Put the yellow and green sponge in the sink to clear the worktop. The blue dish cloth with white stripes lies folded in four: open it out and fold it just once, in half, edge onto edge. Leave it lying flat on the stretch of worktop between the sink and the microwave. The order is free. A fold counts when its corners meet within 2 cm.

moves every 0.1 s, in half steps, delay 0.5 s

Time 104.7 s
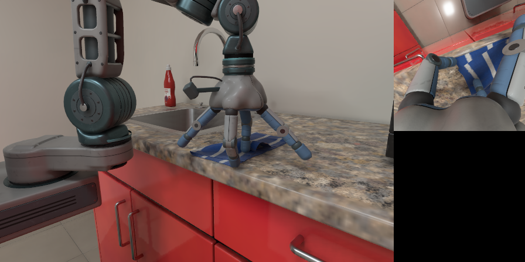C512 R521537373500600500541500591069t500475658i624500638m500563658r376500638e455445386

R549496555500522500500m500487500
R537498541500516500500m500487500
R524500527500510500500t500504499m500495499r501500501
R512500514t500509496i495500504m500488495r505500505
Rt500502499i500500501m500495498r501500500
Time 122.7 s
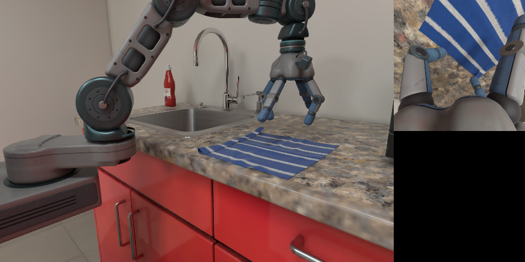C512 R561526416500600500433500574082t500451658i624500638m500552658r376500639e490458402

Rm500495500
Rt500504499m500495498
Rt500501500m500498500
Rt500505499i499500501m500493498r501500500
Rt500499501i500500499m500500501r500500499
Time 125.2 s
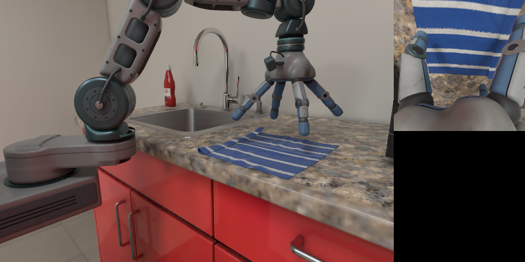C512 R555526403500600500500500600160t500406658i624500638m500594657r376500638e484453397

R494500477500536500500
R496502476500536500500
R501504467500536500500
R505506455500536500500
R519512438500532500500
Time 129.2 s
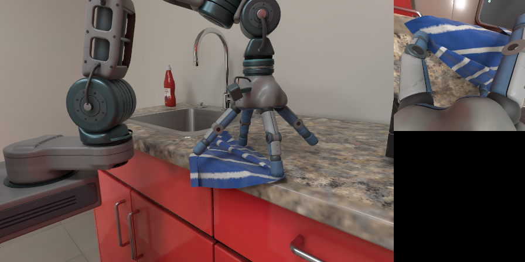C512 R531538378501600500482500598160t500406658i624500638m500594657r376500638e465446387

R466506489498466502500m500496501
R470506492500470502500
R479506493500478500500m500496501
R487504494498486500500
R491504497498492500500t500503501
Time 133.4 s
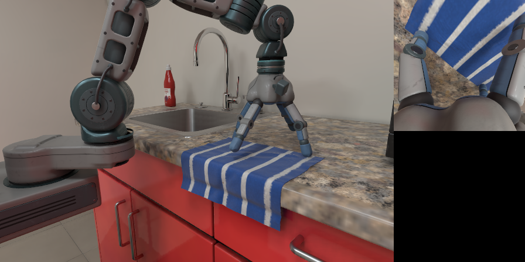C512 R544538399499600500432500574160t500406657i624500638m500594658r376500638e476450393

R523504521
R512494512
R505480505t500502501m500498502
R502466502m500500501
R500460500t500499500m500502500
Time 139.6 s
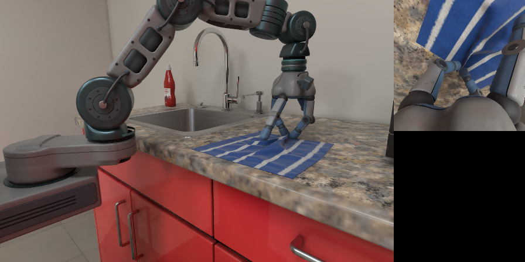C512 R562537415500600500432500574001t500492658i624500638m500512658r376500638e492460403

Ri493500505r507500505
Ri493500505r507500505
Ri493500505r507500505
Ri493500505r507500505
Ri493500505r507500505
Ri493500504r507500504
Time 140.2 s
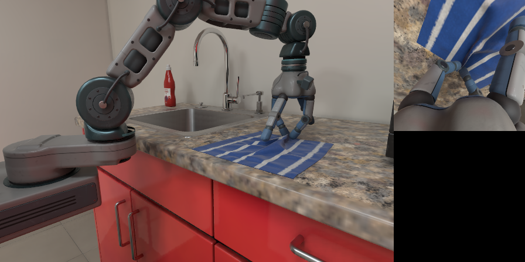C512 R562537415501600500432500574000t500493659i619500643m500511658r381500643e492460403

R500498500i493500504r507500504
R498488498i493500504r507500504
R493466495i493500503r507500504
R488442488
R481434481i497500501r503500501
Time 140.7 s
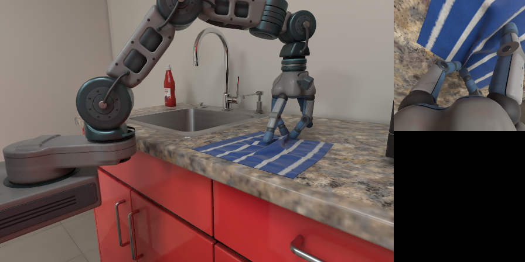C512 R562537415501600500432500574000t500493659i609500650m500511658r391500650e492460403

R472436474
R461444468
R455452460
R450464455
R446476452
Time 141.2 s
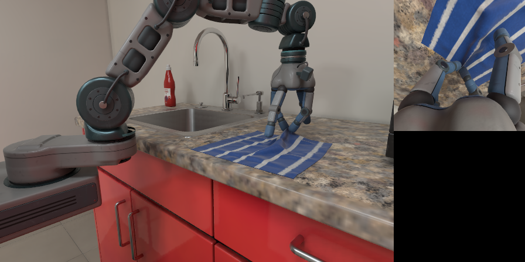C512 R561530414500600500432500574000t500493659i598500655m500511658r401500656e490458402

R444490450
R444504450500500502500
R446518450
R446530452
R451540457
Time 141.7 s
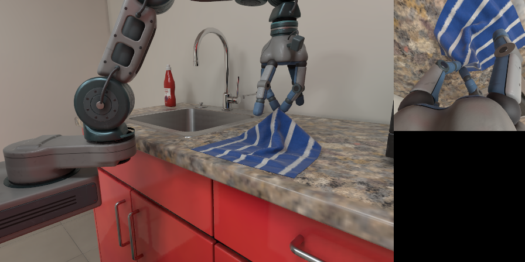C512 R551516405501600500432501574000t500493659i598500655m500511658r403500656e479451397

R458550464
R467556471
R474556476
R481546483
R486530490
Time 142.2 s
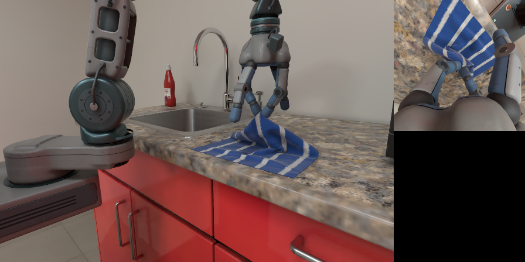C512 R536519391500600500432500574000t500493659i598500655m500511658r403500656e464446390

R493516495
hold
hold
hold
R500496500t500518489
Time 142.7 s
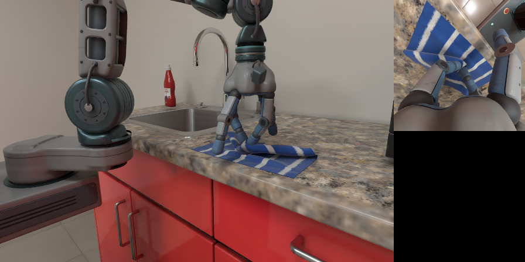C512 R528533384500600500432500574000t500493659i598500655m500511658r403500656e459445386

R500492500t500509493i508500496m500484490r492500496
R505486503t500495497i518500490m500500496r482500489
R509482507t500486499i521500487m500510499r480500487
R517490516t500485500i517500488m500513500r482500487
R523502521i511500491m500511502r488500491
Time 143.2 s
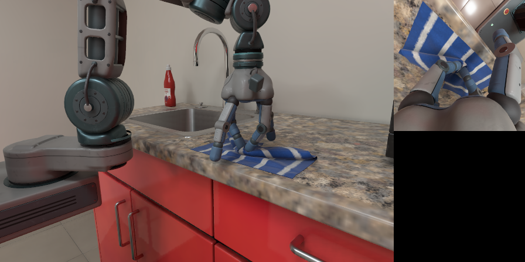C512 R527535383500600500432500574000t500493659i598500655m500511658r403500656e459445386

R519518517t500497501m500504501
R510530511
R503528504t500501500
R502518502i501500499
R500508500
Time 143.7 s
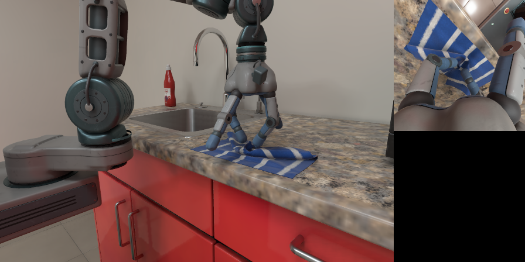C512 R529532385500600500432500574022t500479657i619500642m500520657r381500642e460445387

hold
hold
hold
Rt500495499m500504500
Rt500486504m500509503
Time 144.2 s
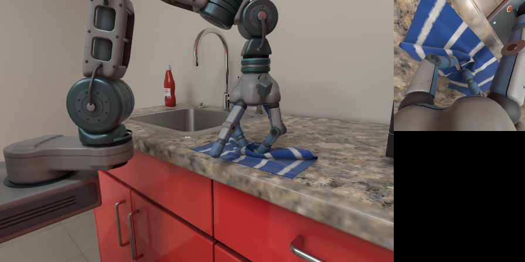C512 R532537387500600500432500574024t500478657i624500638m500522657r376500638e464446388

Rt500484505m500509503
Rt500484504m500509503
Rt500484503m500509502
Rt500484502m500510502
Rt500484502m500510502
Rt500485501m500510502
Rt500485501m500510502
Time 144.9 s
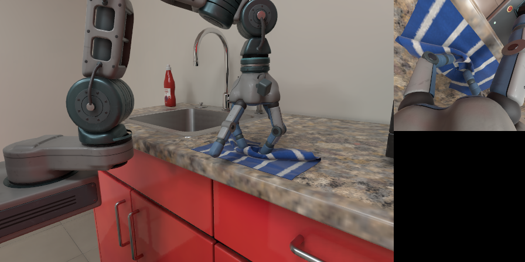C512 R531537387500600500432500574040t500468660i624500638m500527659r376500638e464446388

Rt500486500m500510502
Rt500486500
Rt500487499m500510502
Rt500487499
Rt500488498
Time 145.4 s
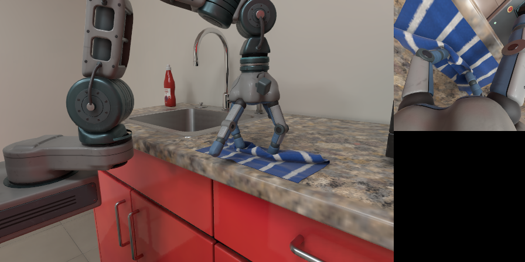C512 R532536387501600500432501574063t500453662i624500638m500535660r376500638e464446388

R498502500t500503496m500528496
R500494500t500505495m500532495
R502478502m500529493
R505458505t500501499m500509497
R517452516t500499501m500497501
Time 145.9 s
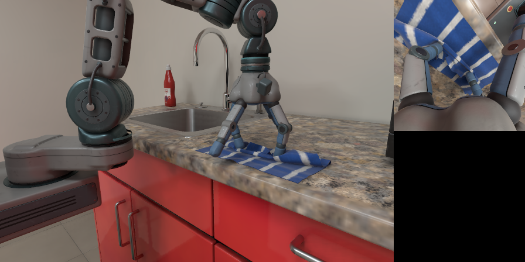C512 R532537387500600500432500574080t500437661i624500638m500536660r376500638e464446388

R533462529m500492502
R537478533m500494502
R531492528
R519498515
hold
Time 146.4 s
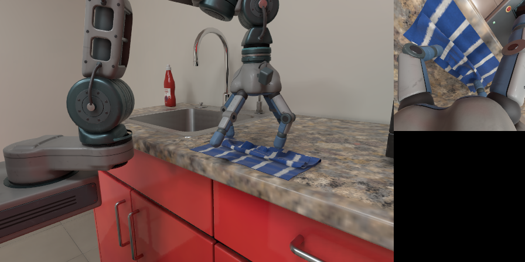C512 R532531388500600500432500574108t500441656i624500638m500567655r376500638e463446388

hold
hold
Rt500512500m500491500
Rt500508502m500493501
Rt500508502m500493501
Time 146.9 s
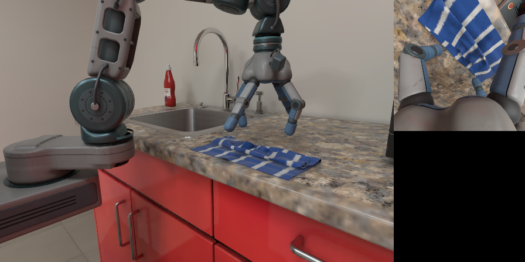C512 R540526394500600500432500574101t500440657i624500638m500560657r376500638e469447391

Rt500508501m500494500
Rt500510500m500493500
Rt500511500m500493500
Rt500510499m500494500
Rt500510499m500494500
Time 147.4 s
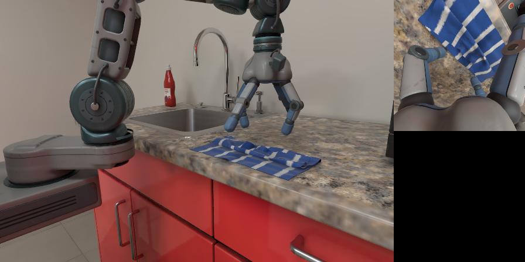C512 R539526394500600500432500574087t500448659i624500638m500554658r376500638e469447391

Rt500510499m500494500
Rt500509499m500494500
Rm500494499
Rm500493500
Rm500494500
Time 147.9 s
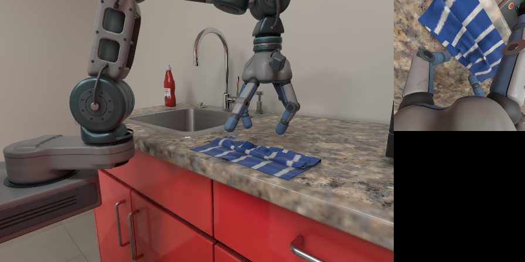C512 R539526394500600500432500574063t500463659i624500638m500545658r376500638e469447391

R496500503500494500500m500496500
R491502505500488500500
R483506511500478500500
R478508514500470500500
R476508516500466500500
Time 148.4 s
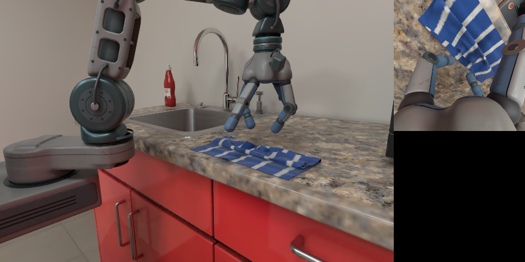C512 R539526394500600500432500574043t500474658i624500638m500536658r376500638e469447391

R476510516500464502500
R476510516500464502500
R474510516502464502500
R476510516502466500500
R480514513500468500500
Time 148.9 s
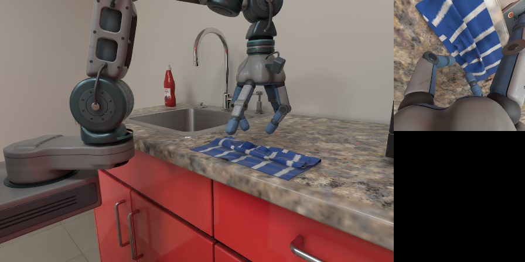C512 R536528397500600500420500560041t500474658i624500638m500533658r376500638e466446391

R483524511500476502500
R489534508500486502500
R494534503500494500500
R498526502
R498514500
